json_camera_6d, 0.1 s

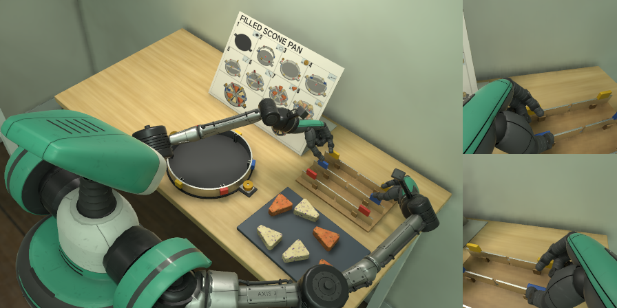R 409 100 1330, -49 15 86, 70 -52 49, 15, tips 15 26 124, 15 68 126, 6 43 75, -10 40 66, -21 39 59. L 274 -3 1416, 46 85 24, -70 52 -49, 15, tips 15 -26 125, 15 -68 125, 6 -44 75, -10 -40 66, -21 -39 59. Base. Camera 2002, 1 -67 -75
{"right": {"position": [0.409, 0.100, 1.330], "rotation": [-0.524, -0.839, -0.150, 0.700, -0.524, 0.486], "gripper": 0.015, "thumb": [0.015, 0.026, 0.124], "index": [0.015, 0.068, 0.126], "middle": [0.006, 0.043, 0.075], "ring": [-0.010, 0.040, 0.066], "little": [-0.021, 0.039, 0.059]}, "left": {"position": [0.274, -0.003, 1.416], "rotation": [0.542, -0.053, -0.839, -0.704, 0.517, -0.487], "gripper": 0.015, "thumb": [0.015, -0.026, 0.125], "index": [0.015, -0.068, 0.125], "middle": [0.006, -0.044, 0.075], "ring": [-0.010, -0.040, 0.066], "little": [-0.021, -0.039, 0.059]}, "base": [0.000, 0.000, 0.000]}

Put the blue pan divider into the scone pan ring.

{"right": {"position": [0.406, 0.109, 1.339], "rotation": [-0.524, -0.839, -0.150, 0.699, -0.523, 0.487], "gripper": 0.008, "thumb": [0.015, 0.030, 0.124], "index": [0.015, 0.063, 0.126], "middle": [0.006, 0.043, 0.074], "ring": [-0.010, 0.040, 0.066], "little": [-0.021, 0.039, 0.059]}, "left": {"position": [0.273, 0.007, 1.424], "rotation": [0.542, -0.056, -0.839, -0.701, 0.521, -0.488], "gripper": 0.006, "thumb": [0.015, -0.033, 0.125], "index": [0.015, -0.064, 0.125], "middle": [0.006, -0.044, 0.075], "ring": [-0.010, -0.041, 0.066], "little": [-0.021, -0.039, 0.059]}, "base": [0.000, 0.000, 0.000]}
